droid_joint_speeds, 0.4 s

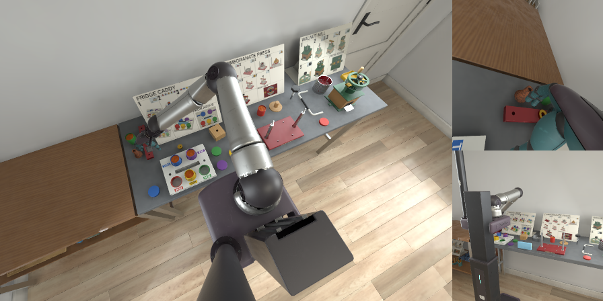R joints 6 79 52 87 -91 17 23, 522 345 102, -1 0 -100, 44 90 0, 82, tips 15 -2 125, 23 95 126, 6 95 126, -10 41 66, -21 39 59. Torso joints 880. Base. Camera 0 130 904, 39 -17 -90, -40 -92 0

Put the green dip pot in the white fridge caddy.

[-0.48, 0.28, 0.09, -0.98, 0.24, 0.34, 0.12, 0.14, 0.000, 0.000, 0.000, 0.000, 0.000, 0.000, 0.000, 0.000, 0.000, 0.000, 0.000, 0.000, 0.000, 0.000, 0.000, -0.001, 0.000, 0.000, 0.000]
